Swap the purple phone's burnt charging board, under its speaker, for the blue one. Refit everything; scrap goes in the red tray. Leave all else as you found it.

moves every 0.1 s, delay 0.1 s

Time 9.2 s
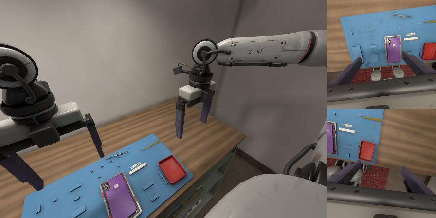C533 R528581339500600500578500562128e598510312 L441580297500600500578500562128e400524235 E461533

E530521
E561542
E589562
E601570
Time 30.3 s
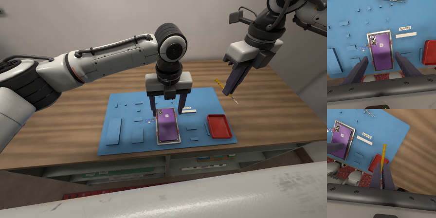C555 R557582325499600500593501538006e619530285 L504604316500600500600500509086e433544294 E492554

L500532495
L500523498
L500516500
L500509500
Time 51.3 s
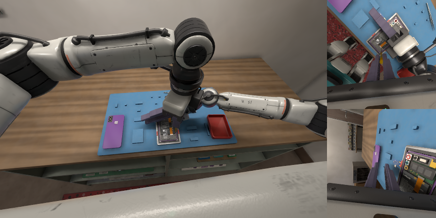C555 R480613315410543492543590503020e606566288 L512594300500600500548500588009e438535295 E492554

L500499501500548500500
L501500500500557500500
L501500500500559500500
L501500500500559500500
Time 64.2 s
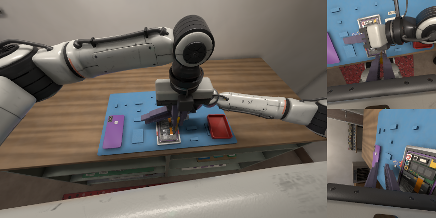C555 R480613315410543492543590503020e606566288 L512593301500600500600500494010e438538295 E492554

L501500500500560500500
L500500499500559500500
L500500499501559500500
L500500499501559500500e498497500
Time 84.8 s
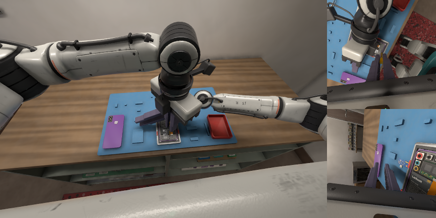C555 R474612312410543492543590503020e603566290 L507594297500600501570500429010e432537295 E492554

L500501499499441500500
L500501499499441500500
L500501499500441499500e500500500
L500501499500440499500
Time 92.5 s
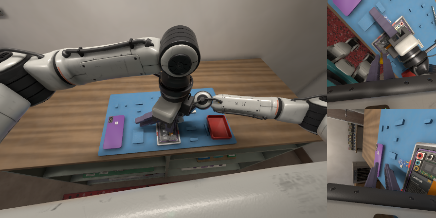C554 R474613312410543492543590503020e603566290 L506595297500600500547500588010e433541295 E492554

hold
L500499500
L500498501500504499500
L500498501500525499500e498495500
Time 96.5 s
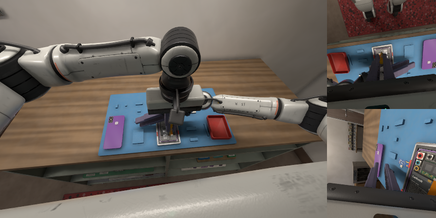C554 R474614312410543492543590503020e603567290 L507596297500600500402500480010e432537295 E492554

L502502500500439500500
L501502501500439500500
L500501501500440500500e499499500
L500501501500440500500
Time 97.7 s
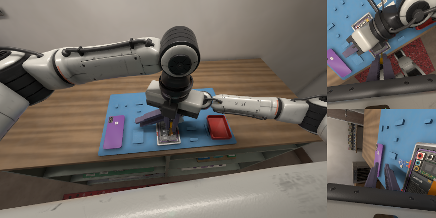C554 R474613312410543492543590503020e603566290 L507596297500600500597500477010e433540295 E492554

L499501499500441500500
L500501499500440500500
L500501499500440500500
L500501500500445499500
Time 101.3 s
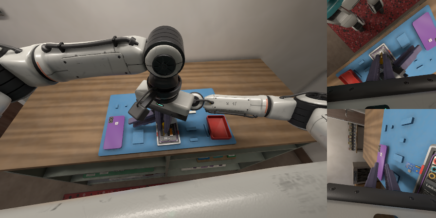C554 R467614312410543492543590503020e597567294 L500596296499600500413500549010e426537294 E492554

L497500501500555499500
L498500501500534500500
L499500500500512500500
hold
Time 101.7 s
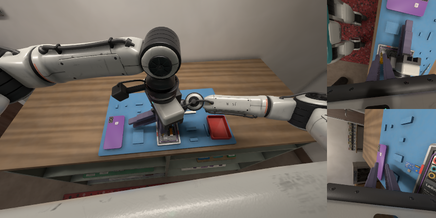C555 R467614311410543492543590503020e597567294 L499595296500600500460500591010e425537294 E492554

hold
L500500500500500500500
hold
R500501500
hold
R500501500
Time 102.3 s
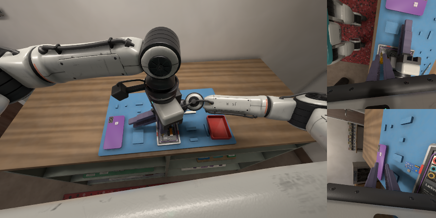C555 R467614312410543492543590503020e597567293 L499596296500600500460500592010e425537294 E492554

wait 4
L500501500
L500503500
L500504500
hold
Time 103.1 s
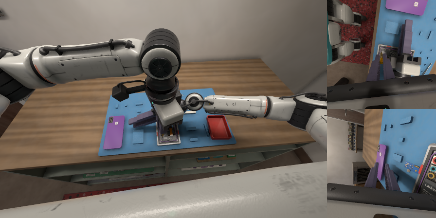C555 R467614312410543492543590503020e597567293 L499596296500600500460500592010e425538294 E492554

hold
hold
L500499500
L500497500
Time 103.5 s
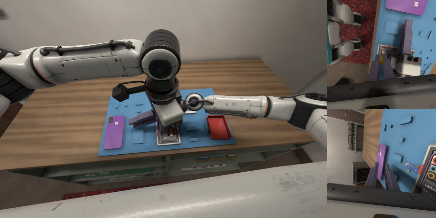C554 R467614312410543492543590503020e597567293 L499596296500600500460500592010e425538294 E492554

hold
L499500500
L499502500
L500504500
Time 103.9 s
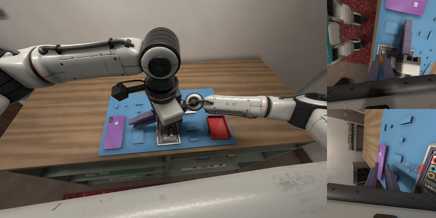C555 R467614312410543492543590503020e597567293 L499596296500600500460500592010e425538294 E492554

hold
hold
hold
L500501499500475500500
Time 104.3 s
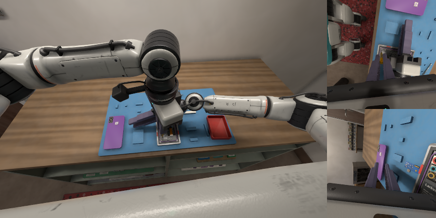C554 R467614312410543492543590503020e597567293 L499596296500600500460500592010e425538294 E492554

L501501499500450500500e500499500
L501501499500441500500
L501501499500440500500
L501501500500440500500
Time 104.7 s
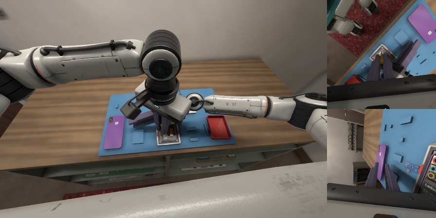C554 R467614312410543492543590503020e597567293 L499596296499600500410499544010e425538294 E492554

L501501500500441500500
L501501500500440500500e500499500
L501501500500440500500
L501501500500440500500
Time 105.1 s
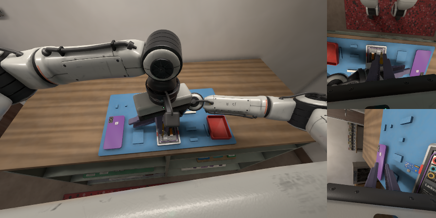C555 R467614312410543492543590503020e597567293 L500596296499600500409500457010e426538294 E492554

L501501501500441500500
L501501501500441499500
L501501501500440499500e500499500
L500501501500440500500
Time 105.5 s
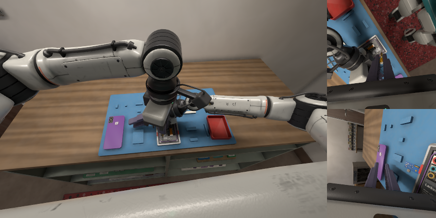C554 R467614312410543492543590503020e597567293 L500596296500600500477500403010e426539294 E492554

L500501501499441500500
L500501501499441500500
L499501500500440500500
L499501500500440500500
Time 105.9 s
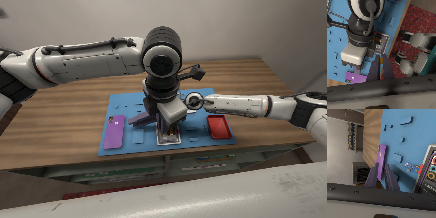C555 R467614312410543492543590503020e597567294 L500596296500600500570500429010e426538294 E492554

L499501500500441500500
L499501500499441500500
L500501500499441500500e500500500
L500501500500441500500
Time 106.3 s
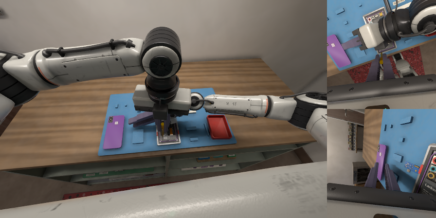C555 R467614312410543492543590503020e597567294 L500596296500600500600500499010e426540294 E492554

L499501500500441500500
L499501499500440499500
L500501499500444499500
L500501500500466500500
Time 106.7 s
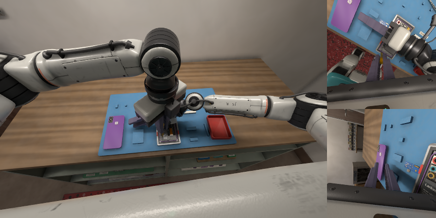C555 R467614312410543492543590503020e597567293 L499596296500600500563500578010e425540294 E492554

L500501500500488500500
hold
hold
L500499500
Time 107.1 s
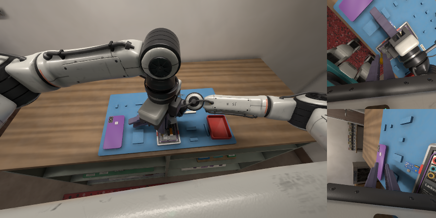C554 R467614312410543492543590503020e597567294 L499596296500600500546500589010e425541294 E492554

L500497500500505500500
L500497501500526500500
L500499501500548500500
L500500501500557500500e498496500
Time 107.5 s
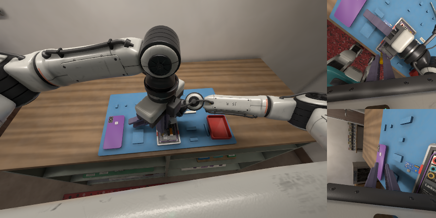C555 R467614312410543492543590503020e597567294 L499595296500600500568500573010e425540294 E492554

L500500501500558500500
L501500501500559500500
R500500500 L501500500500560500500
L501500500500559500500
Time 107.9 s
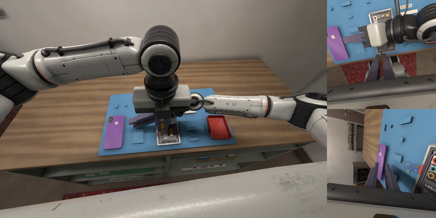C555 R467614312410543492543590503020e597567293 L500595297500600500600500494010e425539294 E492554

L501500500500559500500
L501500499500559500500e501496500
L501500499501560500500
L501500499501560500500
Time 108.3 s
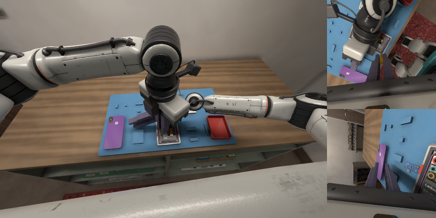C555 R467614312410543492543590503020e597567293 L500596296500600499557499418010e426539294 E492554

L500500499500559500500
L500500499500559500500
L500500499500559500500
L500500499500559500500
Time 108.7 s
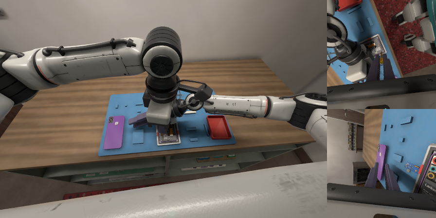C555 R467614312410543492543590503020e597567293 L500596296500600500471500404010e426539294 E492554

L500500500500559500500
L500500500500560500500e499496500
L499500499501560500500
L499499499501559500500
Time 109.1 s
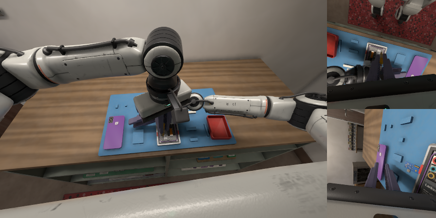C555 R467614312410543492543590503020e597567293 L500596296500600500407499463010e426538294 E492554

L499500500500559500500
L499500500499559500500
L499500500500559500500
L499500501500559500500
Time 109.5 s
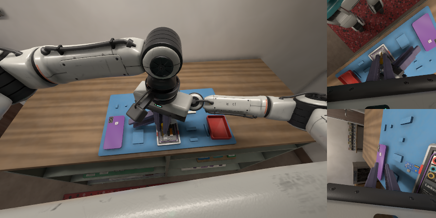C555 R467614312410543492543590503020e597567293 L500596296499600500413500549010e426538294 E492554

L499501500500555500500
L500503500500535500500
L500504500
L500502500500502500500
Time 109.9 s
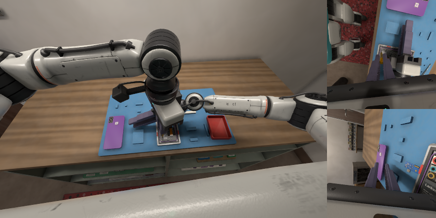C555 R467614312410543492543590503020e597567293 L500596296500600500460499592010e425538294 E492554

hold
hold
L500501500500475500500e498499500
L501501500500450500500
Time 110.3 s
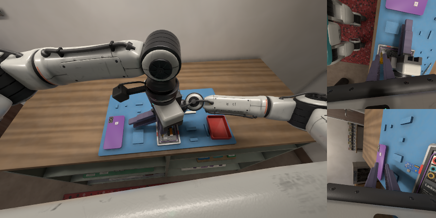C554 R467614312410543492543590503020e597567293 L500596296500600501448499585010e425538294 E492554

L501501500500441500500
L501501500500440500500
L501501500500440499500e499500499
L501501500500440499500
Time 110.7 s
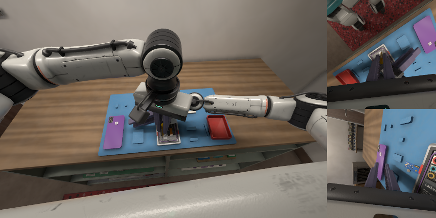C555 R467614312410543492543590503020e597567294 L500596296499600500403499524010e426539294 E492554

L501501500500440500500
L501501501500441500500
L501501501500441500500
L500501501500440500500e499500500
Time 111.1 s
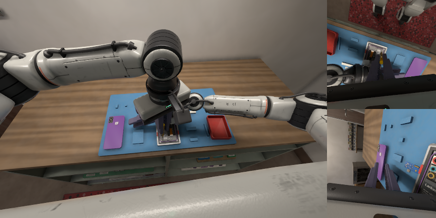C554 R467614312410543492543590503020e597567293 L500596296499600500429500430010e426540294 E492554

L500501501500440499500
L500501501500441499500
L500501501500441500500
L500501501499441500500
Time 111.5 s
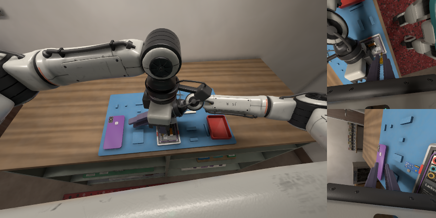C554 R467614312410543492543590503020e597567294 L500596296500600500510500401010e426540294 E492554

L500501500500440500500
L500501500500440500500e499500500
L500501500500441500500
L500501500500441499500
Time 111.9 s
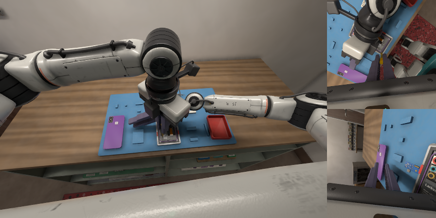C554 R467614312410543492543590503020e597567294 L500596296500600500578500437010e426540294 E492554

L500501500500441499500
L499501500499441499500
L500501500499440500500
L500501499500440500500e500500500
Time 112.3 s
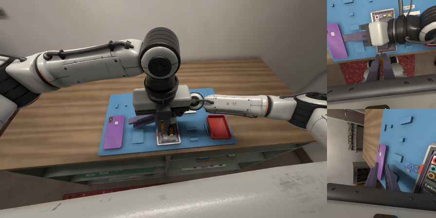C554 R467614312410543492543590503020e597567294 L499596296500600500598500522010e425541293 E492554

L500501499500441500500e498487500
L500501499500445499500
L500501500500466499500
L500501500500488500500e500498500
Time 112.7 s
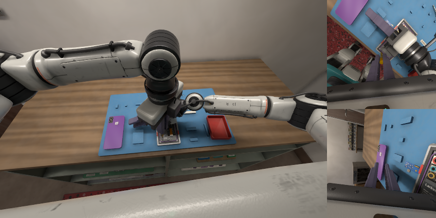C554 R467614312410543492543590504020e597567293 L499596296500600501550500586010e425539294 E492554

hold
hold
hold
hold
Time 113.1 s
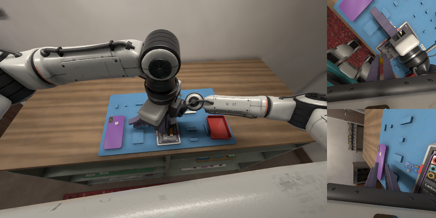C554 R467614312410543492543590503020e597567293 L499596296500600500546500589010e425538294 E492554

L500499500
L500497500500505500500
L500497501500525500500
L500499501500547500500
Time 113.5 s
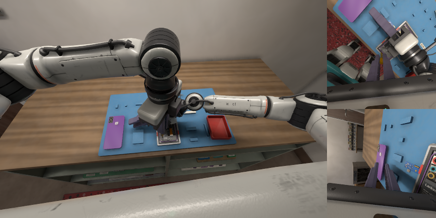C555 R467614312410543492543590503020e597567293 L499596296500600500553500585010e425538294 E492554

L500500500500557500500
L501500500500559500500
L501500501500560500500
L501500501500560500500
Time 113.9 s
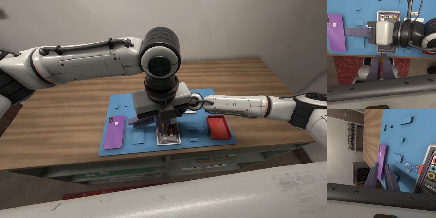C555 R467614312410543492543590503020e597567293 L500596296500600500599500516010e425538294 E492554

L500500500500559500500e500496500
L500500499500559500500
L501500500500559500500
L501500500500559500500
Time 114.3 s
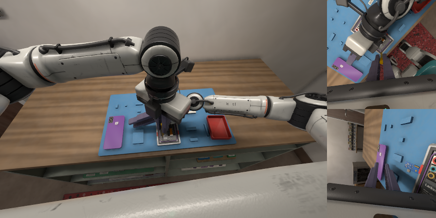C554 R467614312410543492543590503020e597567293 L500596296500600499566499425010e425538294 E492554

L500500500501559500500
L500500499501560500500
L500500499500560500500
L500500500500559500500
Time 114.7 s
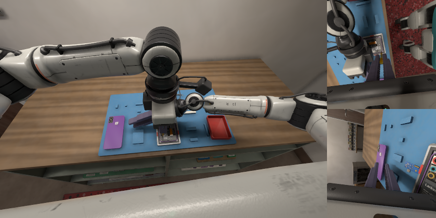C555 R467614312410543492543590503020e597567293 L500596296500600500493500400010e425538294 E492554

L500500500500559500500e500496500
L500500500500559500500
L500500500500559500500
L500500499500559500500
